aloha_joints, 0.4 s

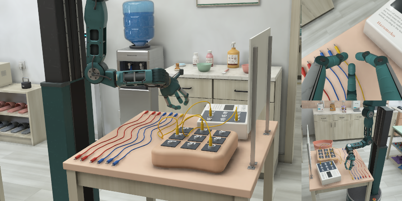R joints -15 -12 105 67 -81 64, 332 240 87, 30 53 -79, 48 -80 -36, 22, tips 0 -19 153, 16 9 152, -17 10 152. Torso joints 794. Base. Camera 912 -1449 552, -39 89 -24, 92 39 -4
[-0.270, -0.216, 1.828, 1.175, -1.413, 1.109, 0.15, 0.000, -0.019, 0.153, 0.016, 0.009, 0.152, -0.017, 0.010, 0.152, 0.794, 0.000, 0.000, 0.000]

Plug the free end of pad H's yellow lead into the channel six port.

[-0.324, -0.186, 1.690, 1.315, -1.245, 1.498, 0.15, 0.000, -0.019, 0.153, 0.017, 0.010, 0.152, -0.017, 0.010, 0.152, 0.795, 0.000, 0.000, 0.000]
